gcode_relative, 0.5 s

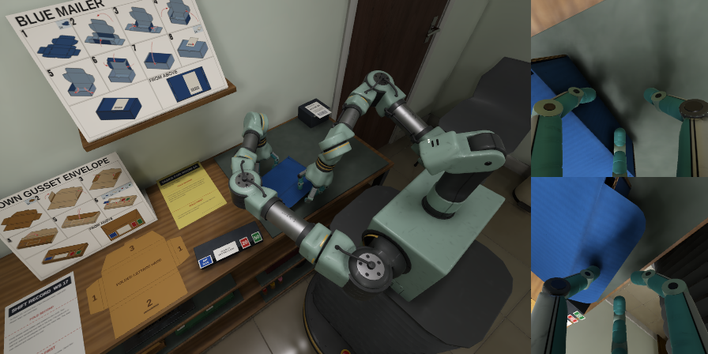R 362 59 99, 15 22 -96, -98 -7 -17, 45, tips 0 -39 150, 23 13 147, -23 13 147. L 596 89 56, -5 -1 -100, 100 7 -5, 74, tips 0 45 146, 39 -22 146, -39 -22 146. Base. Camera 9 487 862, 52 -36 -77, -63 -77 -6

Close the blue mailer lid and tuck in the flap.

T1 G91 G1 X-17.9 Y3.5 Z39.1 A-1.1 B12.9 C-0.1 S38.0
T1 M100 (thumb) 0.0 13.5 -3.4
T2 G91 G1 X-0.6 Y-0.2 Z0.5 A0.0 B0.0 C0.0 S74.5
